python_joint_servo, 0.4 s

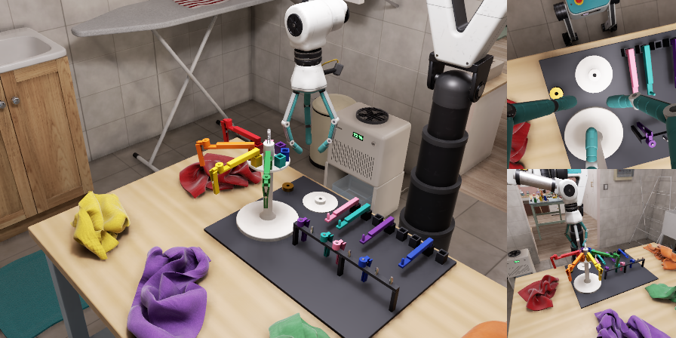R joints 99 53 -114 134 82 -69 38, 430 -147 170, 0 9 -100, 73 68 7, 43, tips 0 -28 200, 24 14 199, -24 14 199. Torso joints 487. Base. Camera 1308 514 803, -61 -58 -54, -69 72 0
arm.servo_j([1.721, 0.918, -1.981, 2.335, 1.439, -1.209, 0.662])
arm.gripper.move(0.043)
arm.move_thumb(0.000, -0.028, 0.200)
arm.move_index(0.024, 0.014, 0.199)
arm.move_middle(-0.024, 0.014, 0.199)
torso.move(0.487)
base.move(0.000, 0.000, 0.000)

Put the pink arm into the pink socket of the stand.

arm.servo_j([1.578, 0.604, -2.072, 2.246, 1.245, -1.176, 0.342])
torso.move(0.491)
